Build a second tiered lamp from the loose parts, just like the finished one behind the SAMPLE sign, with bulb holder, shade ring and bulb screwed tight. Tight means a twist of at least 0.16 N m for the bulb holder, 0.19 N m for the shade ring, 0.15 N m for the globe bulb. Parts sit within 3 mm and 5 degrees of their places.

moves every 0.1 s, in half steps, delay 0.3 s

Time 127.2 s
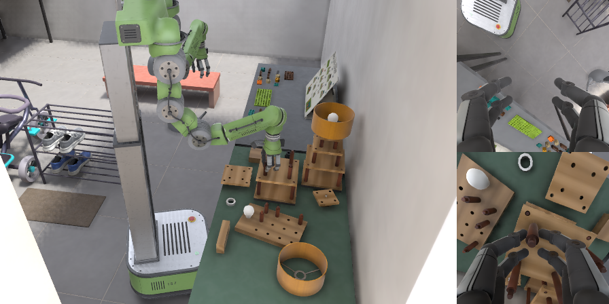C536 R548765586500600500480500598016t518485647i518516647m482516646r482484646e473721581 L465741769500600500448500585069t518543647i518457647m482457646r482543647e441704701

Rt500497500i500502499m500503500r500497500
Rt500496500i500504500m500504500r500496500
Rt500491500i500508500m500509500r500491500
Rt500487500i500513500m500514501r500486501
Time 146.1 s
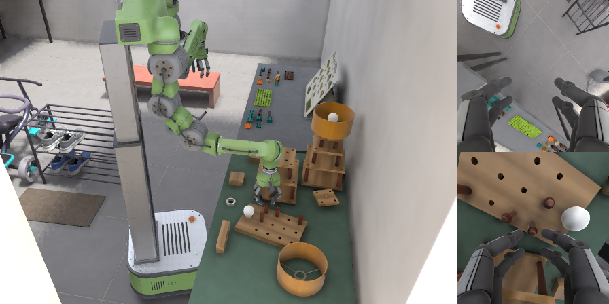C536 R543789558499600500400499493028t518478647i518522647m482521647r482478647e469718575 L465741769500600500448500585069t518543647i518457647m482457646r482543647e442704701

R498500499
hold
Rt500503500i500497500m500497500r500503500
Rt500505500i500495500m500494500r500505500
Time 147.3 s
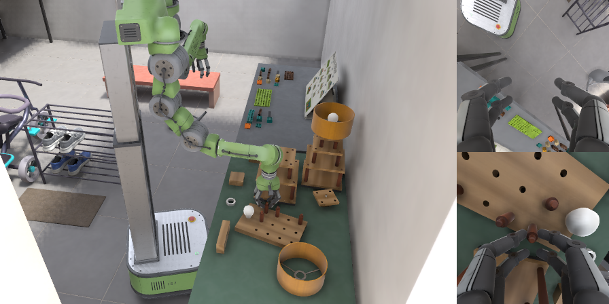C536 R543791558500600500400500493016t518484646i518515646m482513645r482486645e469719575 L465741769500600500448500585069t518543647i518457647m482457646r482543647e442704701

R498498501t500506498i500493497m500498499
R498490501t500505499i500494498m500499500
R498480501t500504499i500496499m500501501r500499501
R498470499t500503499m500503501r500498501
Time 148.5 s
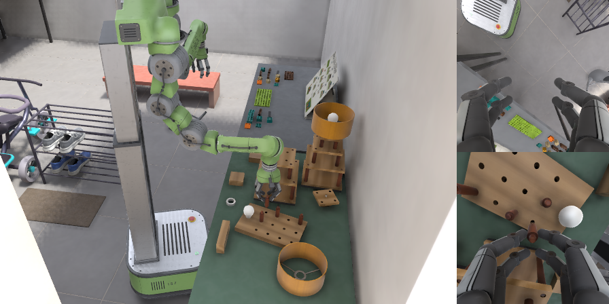C536 R543779558500600500400500493015t518484646i518515646m482512645r482487646e468716576 L465741769500600500448500585069t518543647i518457647m482457646r482543647e442704701

R501404533t500502499i500497499m500500501r500500501
R506398552m500501501r500499501
R509402568i500498500r500498501
R515412581m500502500
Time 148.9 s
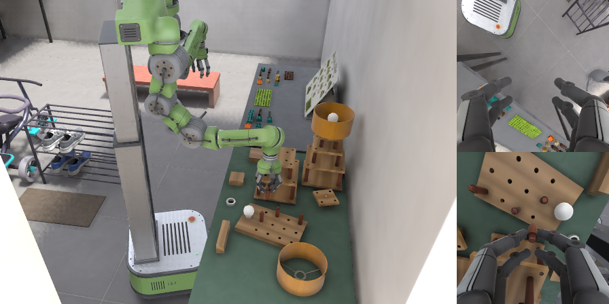C536 R543766561500600500400500493015t518485646i518515646m482510645r482489645e468712576 L465741769500600500448500585069t518543647i518457647m482457646r482543647e442704701

R521420590t500501500
R528434598i500498499r500499500
R532446605r500499500
R525460609m500501501r500499500
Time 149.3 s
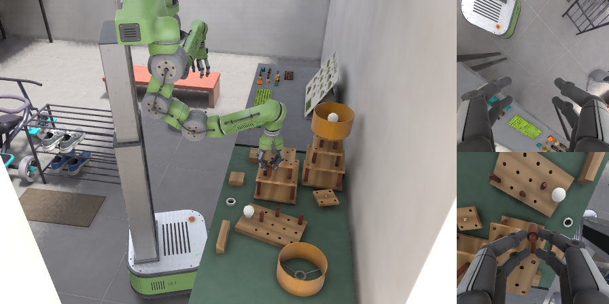C536 R546747575500600500400500493015t518485646i518516647m482511646r482487646e473704579 L465741769500600500448500585069t518543647i518457647m482457646r482543647e442704701

R518470607i500499500
R510488588i500498500
R506508565
R501522533
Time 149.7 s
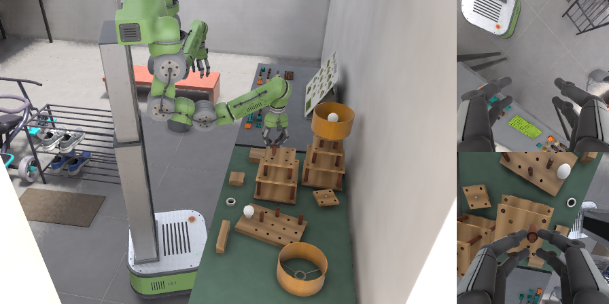C536 R552736600500600499400500493016t518484647i518515646m482513646r482486646e481698586 L465741769500600500448500585069t518543647i518457647m482457646r482543647e442704701

R499524511i500499499
R498516499
hold
Rr500499500
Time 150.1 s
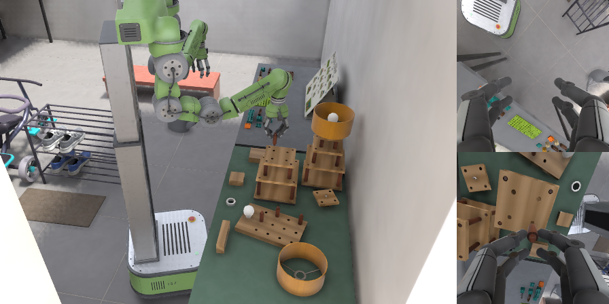C536 R553739610499600500400499493016t518484647i518516647m482513647r482486646e483701589 L465741770500600500448500585069t518543647i518457647m482457646r482543647e441704701

hold
R499500498i500499500
R499506496i500498500
R499510496r500501500
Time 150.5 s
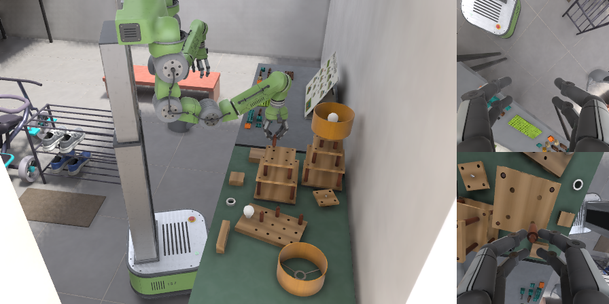C536 R553740610500600500400500493016t518484647i518516646m482513647r482485646e483701589 L465741769500600500448500585069t518543647i518457647m482457646r482543647e441704701

R499514496
R497512497e498502499
R497510497e496500499
R498508499e496502499
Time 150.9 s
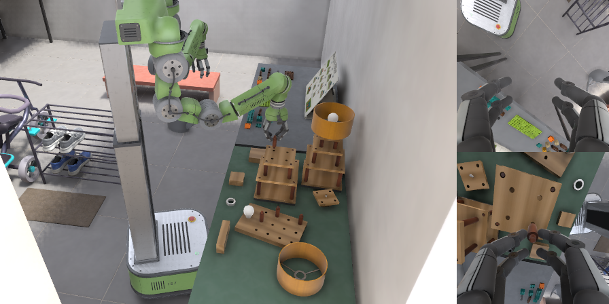C536 R553742609500600500400500493016t518484647i518516647m482513647r482486646e483703589 L465741769500600500448500585069t518543647i518457647m482457646r482543647e441704701

R498508499e498506501
R499508498e498506501
R499512498r500499501e498506501
R499514498
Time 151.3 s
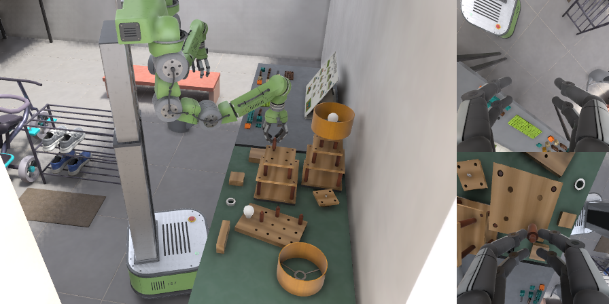C536 R553744609500600500400500493016t518484647i518516647m482513647r482486646e482703589 L465741769500600500448500585069t518543647i518457647m482457646r482543647e441704701

Rr500499500
R497502497
hold
hold
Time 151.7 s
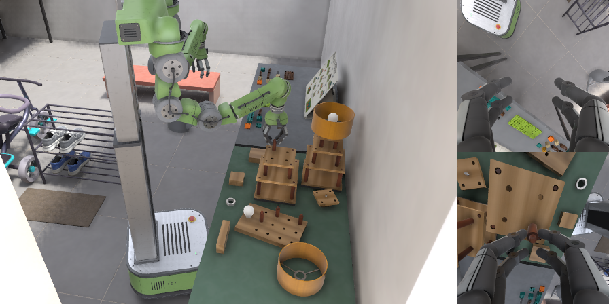C536 R553746609500600500400500493016t518484647i518516647m482513647r482485647e482704589 L465741769500600500448500585069t518543647i518457647m482457646r482543647e441704701

R499498498i500499500
Rt500501500
Rt500499500i500501500m500501500
Rt500498500i500501500m500502500r500498500
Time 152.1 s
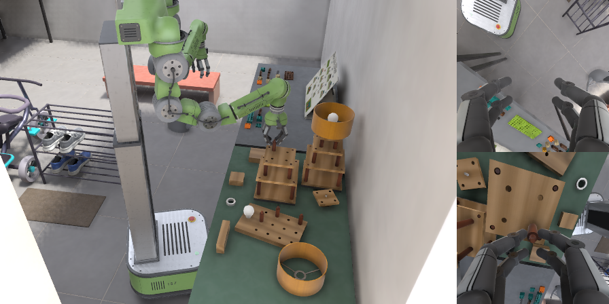C536 R553746609500600500400500493016t518484647i518516647m482513647r482485646e482704589 L465741769500600500448500585069t518543647i518457647m482457646r482543647e441704701

Rt500497500i500502500m500503500r500497500
Rt500496500i500504500m500506500r500496500
Rt500496500i500505500m500507500r500495500
Rt500497500
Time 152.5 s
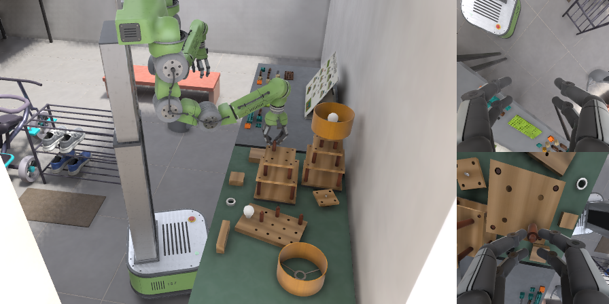C536 R553746609500600500400500493020t518482647i518517647m482515647r482483646e482704589 L465741769500600500448500585069t518543647i518457647m482457646r482543647e441704701

Rr500497500
hold
hold
hold
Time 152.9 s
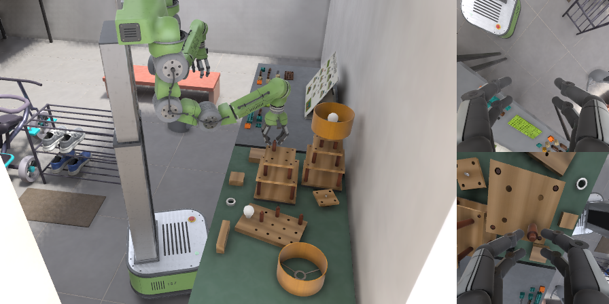C536 R553746609500600500400500493028t518478647i518522647m482522647r482478646e482704589 L465741769500600500448500585069t518543647i518457647m482457646r482543647e441704701

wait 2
R498496499
R498486499
R498476499
R499464496
R498456494500502500500
R501458481500508500500
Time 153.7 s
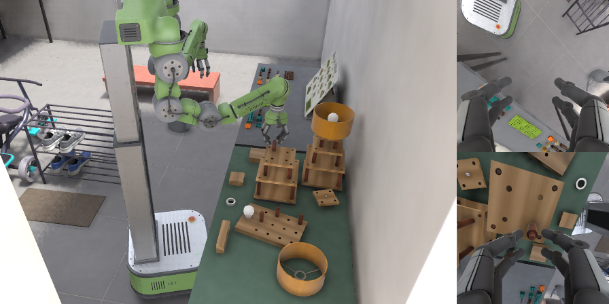C536 R553744609500600500400500493028t518478647i518522647m482522647r482478646e482703589 L465741769500600500448500585069t518543647i518457647m482457646r482543647e441704701

R502470462500518500500
R504496432500534500500
R507518409500546500500
R510540389500558500500e495510466
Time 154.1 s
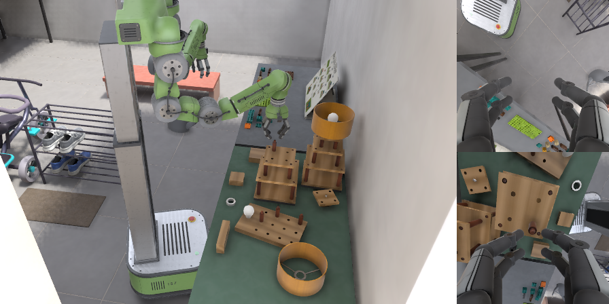C536 R553736606500600500400500500028t518478647i518522647m482522647r482478646e482699588 L465741770500600500448500585069t518543647i518457647m482457646r482543647e441704701

R515552377500566500500
R518560372500570500500
R518564374498570501500
R513562378498568499500
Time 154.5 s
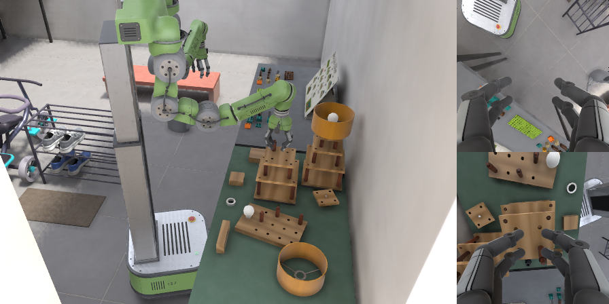C536 R556745581500600501410499544028t518478647i518522647m482522647r482478646e482701581 L465741769500600500448500585069t518543647i518457647m482457646r482543647e441704701

R507564384498568499500
R502578404498566499500
R500592427499562498500
R498594457499554498500
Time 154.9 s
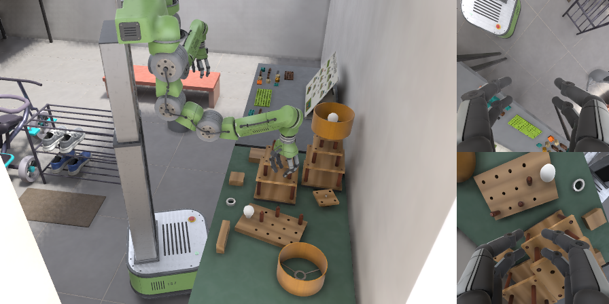C536 R559758557499600501441499581028t518478647i518522647m482522647r482478646e485708573 L465741769500600500448500585069t518543647i518457647m482457646r482543647e441704701

R498584480497546497500
R498562492497532497500
R498538499499520498500
R501516502
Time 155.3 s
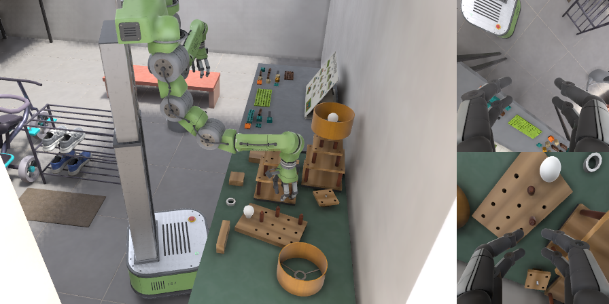C536 R559775549499600501472499596028t518478647i518522647m482522647r482478646e485713570 L465741769500600500448500585069t518543647i518457647m482457646r482543647e441704701

hold
R498500501
hold
R498502499
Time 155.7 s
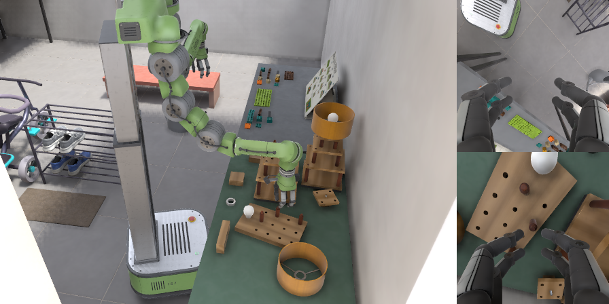C536 R559780549500600500481499598028t518478647i518522647m482522647r482478646e485714570 L465741769500600500448500585069t518543647i518457647m482457646r482543647e441704701

R500510500
R500522500
R498534501
R498540499
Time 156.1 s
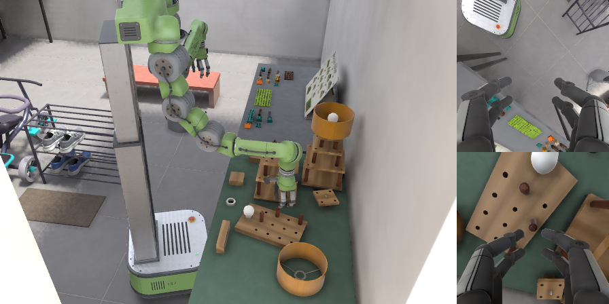C536 R559782549500600500480500598028t518478647i518522647m482522647r482478646e485715570 L465741769500600500448500585069t518543647i518457647m482457646r482543647e441704701

R498536499
R500524500
R500510500
hold
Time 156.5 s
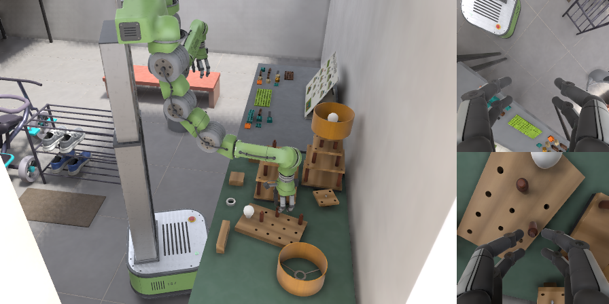C536 R559789549499600500480499598028t518478647i518522647m482522647r482478646e486715569 L465741769500600500448500585069t518543647i518457647m482457646r482543647e441704701

R498498499
hold
Rt500503500i500496500m500497500r500502500
R498502501t500506500i500494500m500495500r500505500
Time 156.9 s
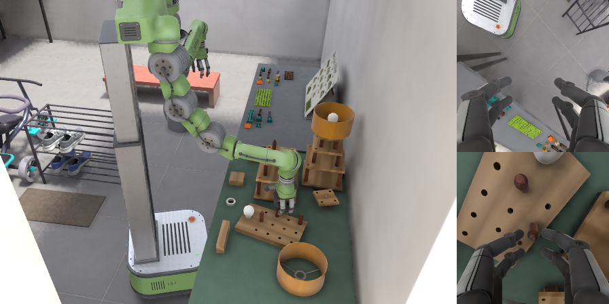C536 R559790549500600500480500598028t518478647i518522647m482522647r482478646e486716569 L465741769500600500448500585069t518543647i518457647m482457646r482543647e441704701

Ri500494500m500495500
Rt500504500m500496500r500505500
R499500498t500503499i500494498m500496499r500504499
Rt500507497i500490496m500491497r500508497
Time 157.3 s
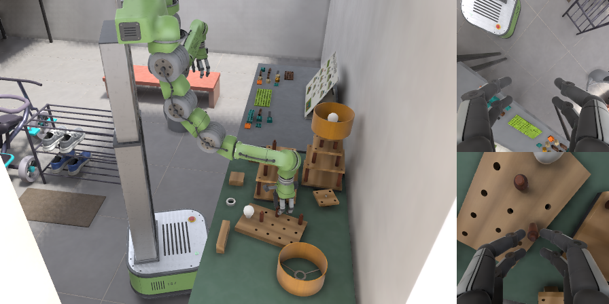C536 R559791549500600500480500598017t518484647i518517647m482517647r482482646e486716570 L465741769500600500448500585069t518543647i518457647m482457646r482543647e441704701

Rt500505498i500491497m500493498r500506498
Ri500493498m500496499
Rr500501500
Rt500503499i500495498m500502500r500498500
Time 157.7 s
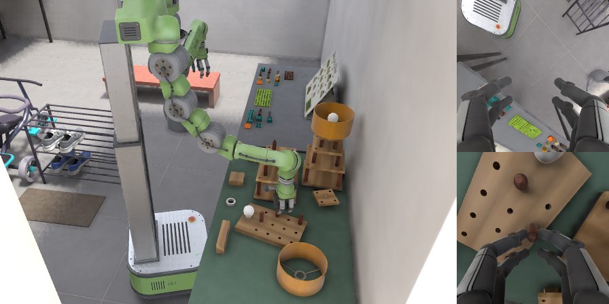C536 R559791549500600500480500598014t518485646i518515646m482510645r482489644e486716569 L465741769500600500448500585069t518543647i518457647m482457646r482543647e441704701

R498496501i500496499m500503501r500497501
R498488501t500502499i500497499m500503501r500496501
R498478499
R498470499i500496499r500499501
R498468501t500504499i500494498m500499500r500501500
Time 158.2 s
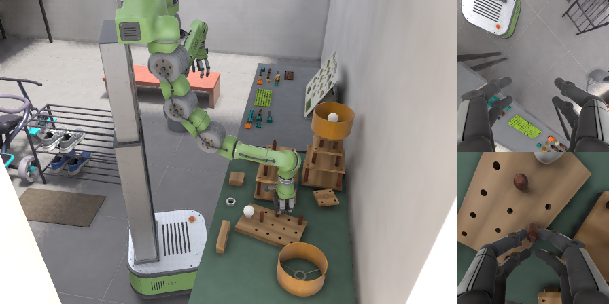C536 R559791549500600500480500598015t518485646i518515647m482511645r482488645e486716570 L465741769500600500448500585069t518543647i518457647m482457646r482543647e441704701

R500464500t500505499i500493498m500497499r500504499
R498466501
R500464500t500504499i500494498m500499500r500501500
R500462500t500503499i500495498m500502500r500498500
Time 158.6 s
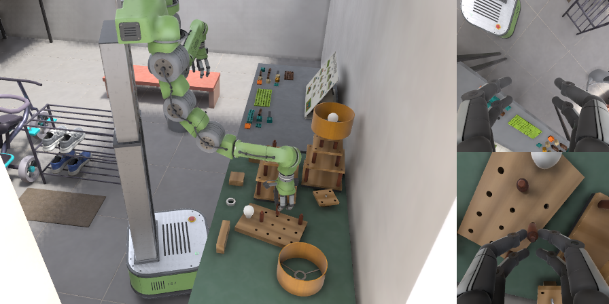C536 R559784549500600500480500598014t518485646i518515647m482512645r482487645e485715570 L465741769500600500448500585069t518543647i518457647m482457646r482543647e441704701

R499450504t500502499i500496499m500503501r500497501
R501436510i500497499m500503501r500497501
R502416522t500502499i500498499
R505400540m500502500r500498500
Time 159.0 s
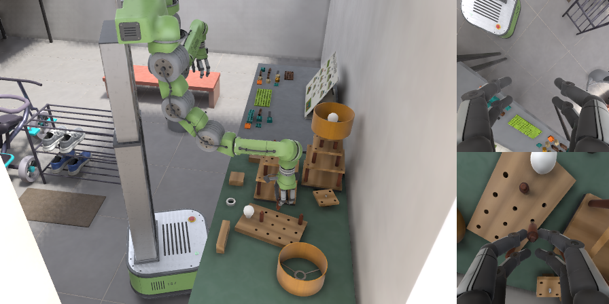C536 R559777549500600500480500598015t518485647i518515647m482511645r482488645e485714570 L465741769500600500448500585069t518543647i518457647m482457646r482543647e441704701

R512404563m500502500r500498500
R515416583i500497499m500501500r500499500
R518420593t500504499i500494498m500497499r500503499
R521422596t500505498i500491497m500494498r500506498
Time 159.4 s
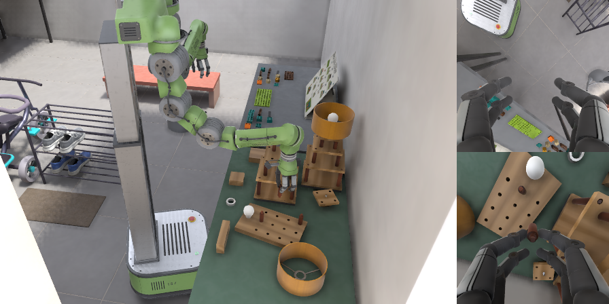C536 R560759555501600500480500598015t518485646i518516647m482514646r482485646e486710572 L465741769500600500448500585069t518543647i518457647m482457646r482543647e441704701

R524430601t500506498
R527440604t500505498m500497499
R530454606t500504499i500494498m500501501r500500501
R527468603t500503499i500495498m500502501r500498501
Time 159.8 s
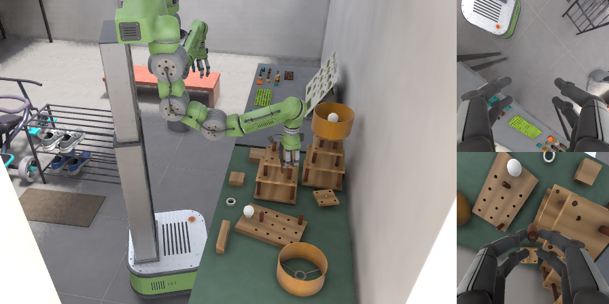C536 R565741577500600500480500598014t518485646i518515647m482510644r482489644e491702579 L465741769500600500448500585069t518543647i518457647m482457646r482543647e441704701

R522492585t500502499i500496499m500503501r500497501
R515512562i500497499m500503501r500496501
R507524533i500498499m500503501
R501526510
